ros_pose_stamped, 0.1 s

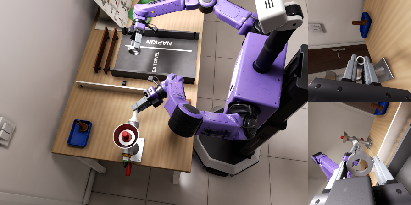R 621 -23 190, -17 97 -17, 46 -8 -89, 64. L 517 258 141, 66 69 -29, -34 -7 -94, 17. Base. Camera 237 639 1156, 19 -39 -90, -95 -32 -6
right_pose: {position: {x: 0.6215, y: -0.0234, z: 0.1900}, orientation: {x: -0.728, y: -0.237, z: -0.089, w: 0.637}}
right_gripper: {position: 0.0644}
left_pose: {position: {x: 0.5171, y: 0.2580, z: 0.1405}, orientation: {x: -0.712, y: 0.374, z: -0.166, w: 0.571}}
left_gripper: {position: 0.0166}
base: {forward: 0.0000, left: 0.0000, turn_left: 0.000}

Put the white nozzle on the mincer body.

right_pose: {position: {x: 0.6213, y: -0.0233, z: 0.1902}, orientation: {x: -0.728, y: -0.237, z: -0.089, w: 0.637}}
right_gripper: {position: 0.0378}
left_pose: {position: {x: 0.5151, y: 0.2615, z: 0.1409}, orientation: {x: -0.713, y: 0.371, z: -0.164, w: 0.572}}
left_gripper: {position: 0.0000}
